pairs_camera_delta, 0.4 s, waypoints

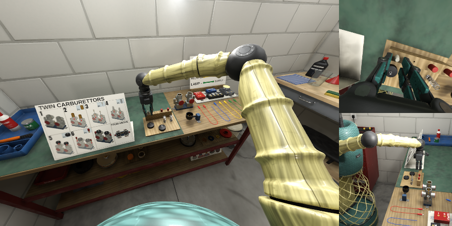R -149 -8 796, 0 77 64, 96 -17 22, 28. Camera 591, 0 -78 -63

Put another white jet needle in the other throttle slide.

position x=+0 y=+0 z=+0 grip=-19
